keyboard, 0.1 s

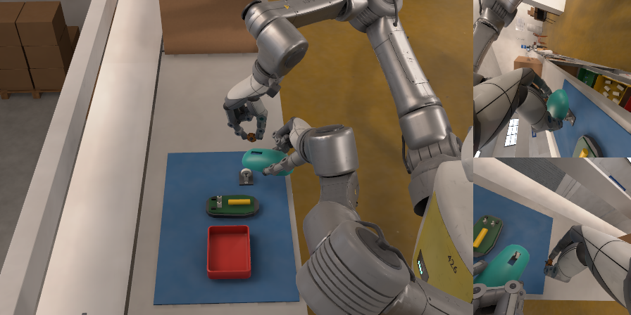R 24 823 966, 22 97 -7, -92 23 30, 7, tips 16 35 134, 17 68 135, 7 48 70, -11 45 62. L 70 819 882, -63 75 22, -27 6 -96, 33, tips 13 -14 134, 17 -79 136, 7 -48 67, -11 -46 60. Camera 891, -1 68 73, 100 1 0

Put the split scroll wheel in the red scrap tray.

R> x7 L> x15
